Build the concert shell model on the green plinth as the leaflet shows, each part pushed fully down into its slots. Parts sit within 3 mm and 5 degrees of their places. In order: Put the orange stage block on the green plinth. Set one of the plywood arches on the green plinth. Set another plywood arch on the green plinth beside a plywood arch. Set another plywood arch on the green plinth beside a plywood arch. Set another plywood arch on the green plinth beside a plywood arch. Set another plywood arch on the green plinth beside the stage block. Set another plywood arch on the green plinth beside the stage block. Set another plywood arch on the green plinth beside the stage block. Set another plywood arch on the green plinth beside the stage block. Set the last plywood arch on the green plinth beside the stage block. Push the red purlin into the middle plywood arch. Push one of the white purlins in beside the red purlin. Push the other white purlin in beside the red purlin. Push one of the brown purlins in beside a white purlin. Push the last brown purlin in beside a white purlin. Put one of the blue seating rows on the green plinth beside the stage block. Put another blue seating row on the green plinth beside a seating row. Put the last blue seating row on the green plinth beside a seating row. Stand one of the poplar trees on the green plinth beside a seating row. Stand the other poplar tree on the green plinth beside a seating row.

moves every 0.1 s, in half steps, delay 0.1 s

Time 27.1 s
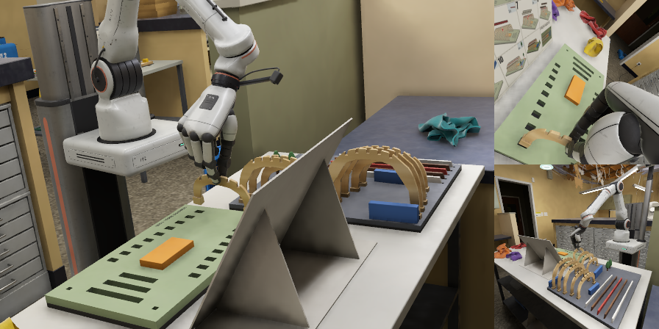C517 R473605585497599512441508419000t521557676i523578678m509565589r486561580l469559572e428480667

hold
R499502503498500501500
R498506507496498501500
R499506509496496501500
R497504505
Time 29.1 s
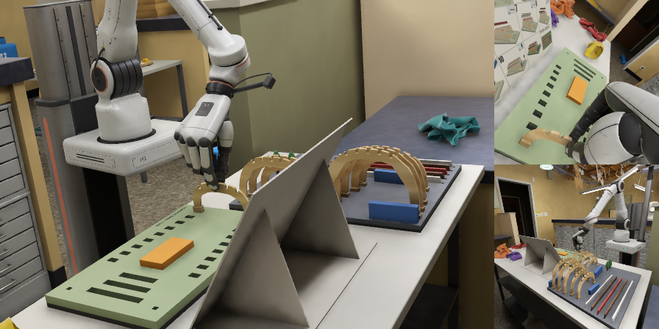C517 R471610586501600501443501418000t521557676i523578678m509565589r486561580l469559572e427479670

R502506512491500505500
R504506511491500505500
R503506510491500505500
R502508508492500502500
R499508504t503517494
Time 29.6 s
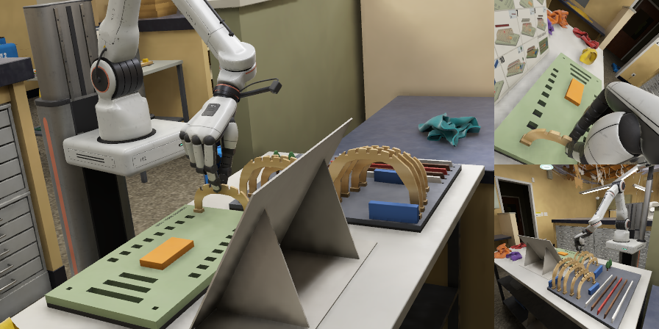C517 R473612589497600492443492418000t521557676i523578678m509565589r486561580l469559572e430480670

R498506501
R498504501
hold
hold
hold
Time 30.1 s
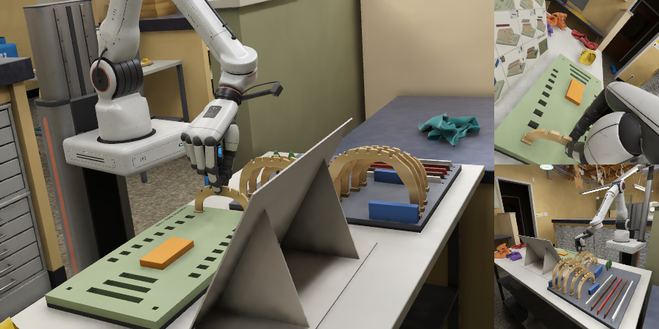C517 R473612589497600492443491418000t522557676i523577678m509565589r486561580l469559572e431480670

R498498501
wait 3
R498500501t502511496i502489496
R498502501t500503499i500497499
Rt500499500i500501500
R498504501t500499500i500502500
Rt500498500i500502500
hold
Rt500499500i499501500
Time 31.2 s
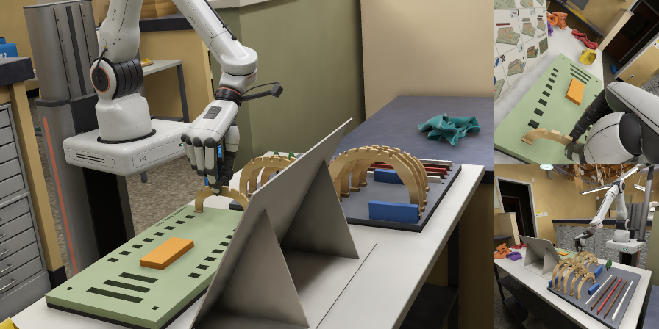C517 R473613589497600492443491418000t521554676i523580678m509565589r486561580l469559572e431480670

hold
Ri500501500
Rr501500500l499500500
R498492501
R498476501i500499500
R503458503t500498500i499500500m500500503r499498503l501500502
R517440514i499501500m500498509r499499505l502498507
R536436528499502503500t500498500m500499506r499499505l501498505
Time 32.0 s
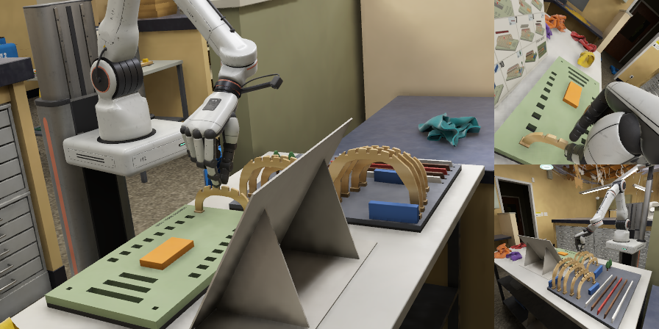C517 R474605590497600491443491418000t521552676i523581678m509564593r486559583l469558575e427478673

R559448547m500498509r500498509l501498507
R577464560499500503500i500501500m499501505l501499506
R584476566499500503500m499501505r500499506l501499505
R584486566499500503500m500500503r500500503
R586496565498500501500m500500502l500500501
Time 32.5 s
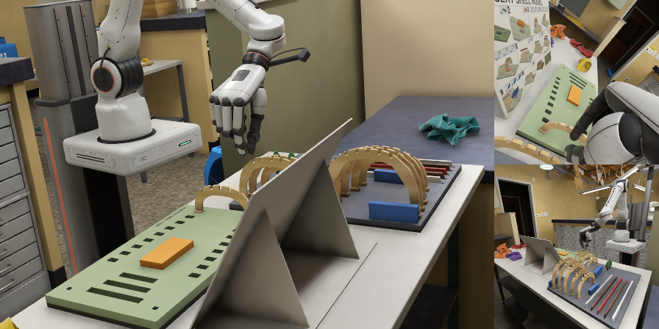C517 R494595605494599488443487419000t521552676i523582678m509563602r486557593l470556584e434479678

R584504566m500499502
R580518563500502500500m500499502
R567530552
R539538532500500500500m500500501
R517534515
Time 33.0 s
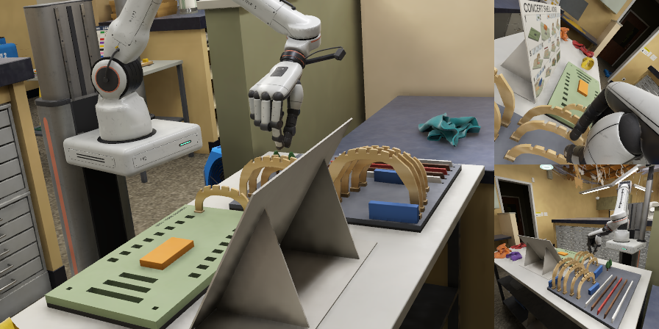C517 R513601620493599486442485420000t521551676i523582678m509562605r486557593l469556584e449487680

R504518505
hold
hold
R497498499
hold
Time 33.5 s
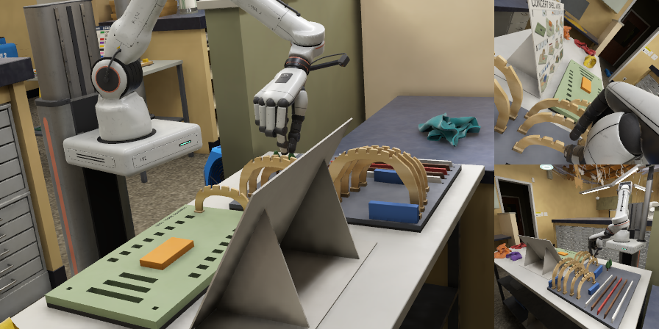C517 R514603620493599487442485420000t521551676i523582678m509562605r486557593l469556584e450488680

hold
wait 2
R494508494
R491520490
R493526492502500499500
R495526497
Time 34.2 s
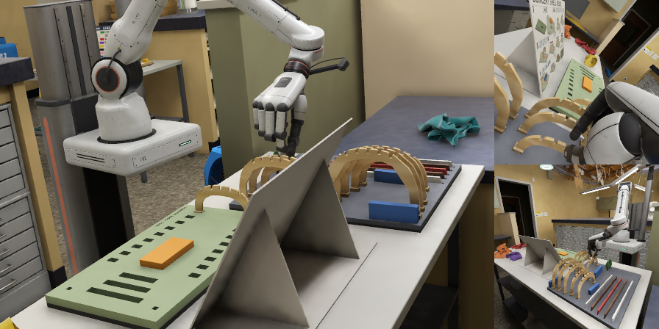C517 R514607619493599488442486420000t521551676i523582678m509562605r486557593l469556584e451489679

R496522499
R498516501
R498506501
hold
hold
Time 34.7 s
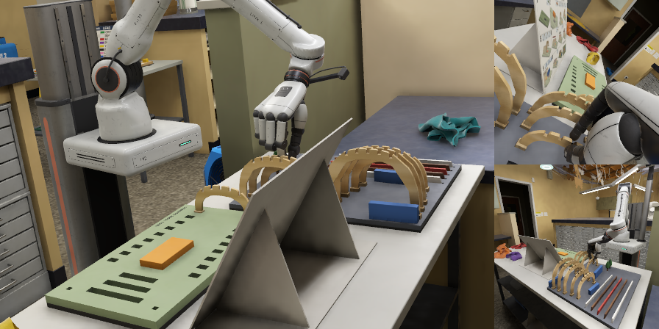C517 R513611619494599488442486420000t521551676i523582678m509562605r486557593l469556584e453490679

R497498499
Rt500502500i500499500
Rt500504500i500496500
hold
Rt500504500i500496500
Rt500499500i500499500
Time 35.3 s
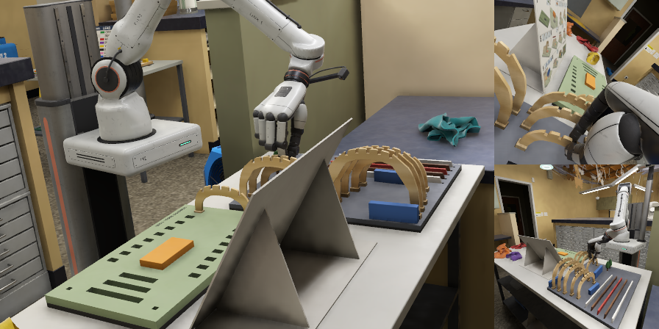C517 R513611619494599488442486420000t521555677i523579678m509562605r486557593l469556584e453490679

Rt501506498i501494498m500500499r500500499l501500499
Rt501513495i502487495m500499495r500500496l501501496
Rt502518493i503483493
Rt502517494m500500495r500500496l501501496
Rm500500495r500500496l501501497
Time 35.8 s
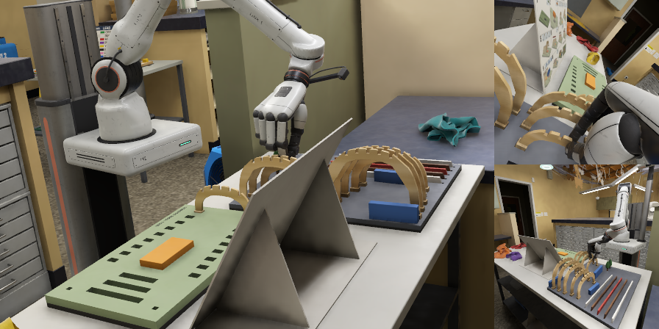C517 R513611619494599488442486420000t521556676i523577677m509561600r486557589l470557580e453490679

Rr500500496l501501497
R497492499504500499500m500500496r500501496l500501497
R497486499505500496500m500500496r500501496l500500497
R495480497508500493500m500500496r499501496l500501497
R495474497511500494500m500500496r499501496l500501497
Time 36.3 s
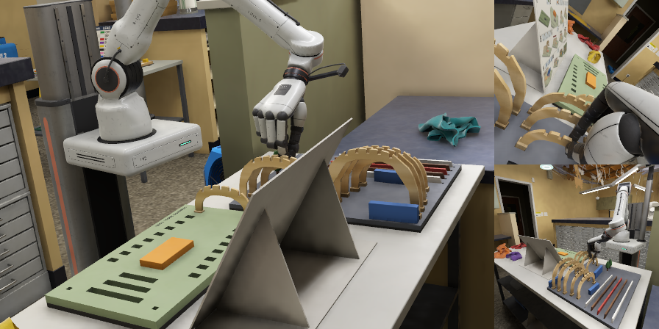C517 R513609619496600491442491419000t521556676i523577677m509562593r486558583l470558575e450488678

R494448495510500497500
R494422495506500498500m500501497r500502498l500501498
R489406493504500499500
R483404485504500501500
R471408474506500500500
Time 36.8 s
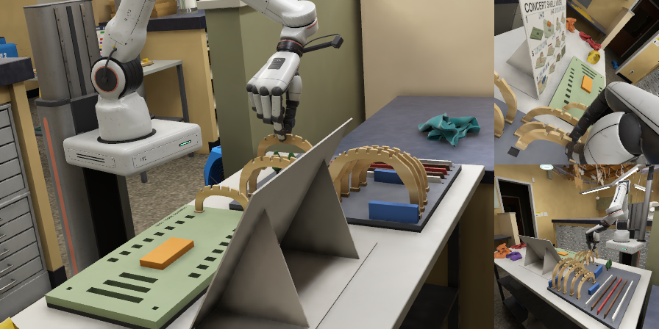C517 R511588617498600497442497419000t521556676i523577677m509563590r486560580l469560572e439482679

R458418461506500500500
R441442447504502501500
R430466436504502501500
R424486432504500501500
R425496429503500501500
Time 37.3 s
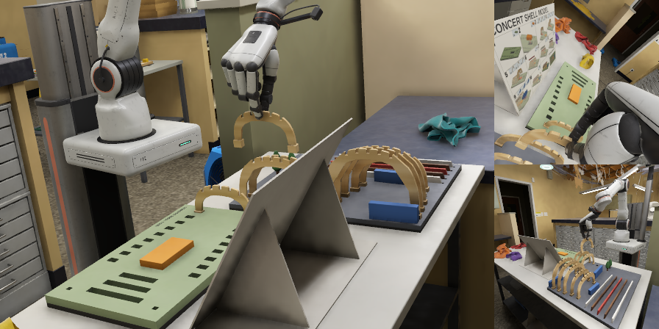C517 R495575602498600503442502419000t521556676i523577677m509563590r486560580l469560572e426477678

R423500430503500501500
R423502430503500501500
R424514432503500501500
R432530436503502501500
R443554447503502501500
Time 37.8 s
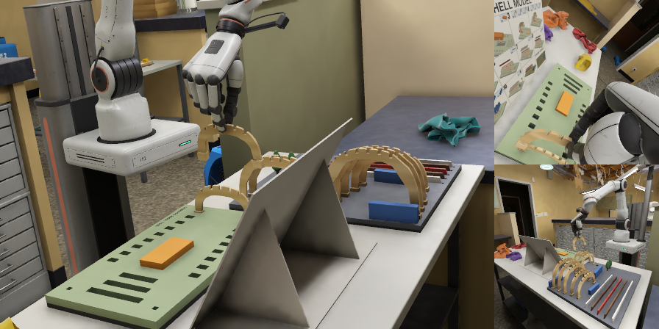C517 R475578583498600508442505419000t521556676i523577677m509563590r486560580l469560572e421476674

R456576461
R471588475501500502500
R484586488501500502500
R492570496500500500500
R497546499
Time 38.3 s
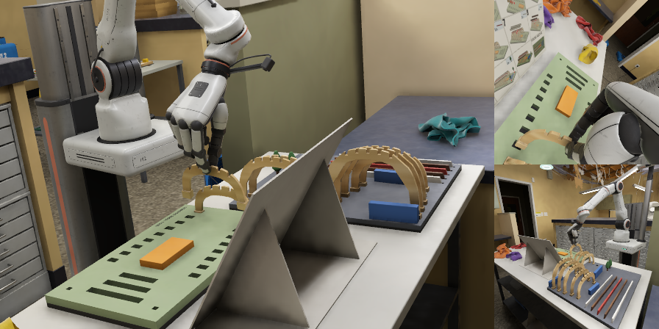C517 R468600577497599511442508419000t521556676i523577677m509563590r486560580l469560572e426480665

R498522501
R499506503
hold
hold
hold
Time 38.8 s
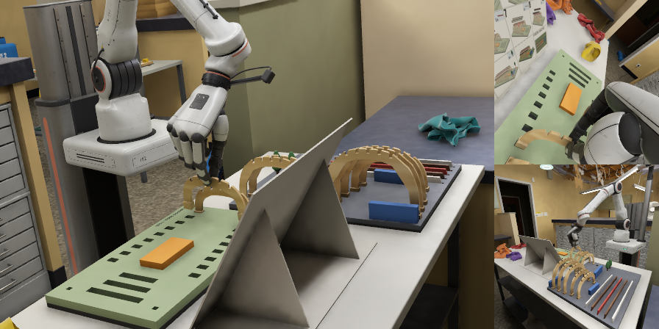C517 R468603577497599511441507419000t521556676i523577677m509563590r486560580l469560572e427480665

hold
hold
R501500502
hold
R499498503
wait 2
R499500503
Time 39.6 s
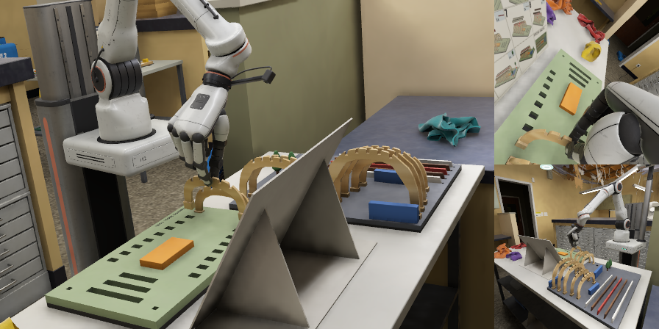C517 R468603577497599511442507419000t521556676i523577677m509563590r486560580l469560572e427480665

R497504505497500503500
R497506505495498504500
R497504505
R497502503
R498504501
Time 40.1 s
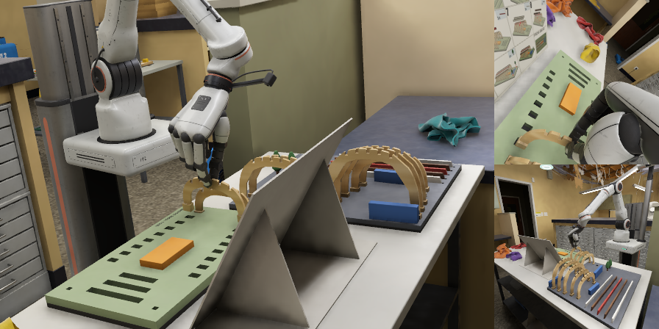C517 R468604578496600508442504419000t521556676i523577677m509563590r486560580l469560572e427480665

R499504498500502500500
R500502494500504500500
R499500496499504498500
R494504502496502495500
R492506507496500493500
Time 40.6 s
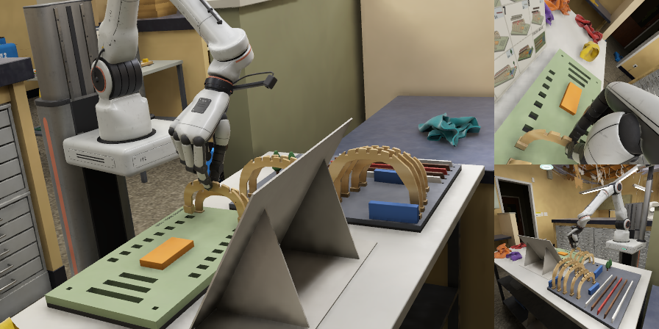C517 R468606577497600508440504420000t521556676i523577677m509563590r486560580l469560572e428481664

R490504509496500493500
R490502507496500493500
R492502502497496497500
R496500499497494499500
R499500503496496501500
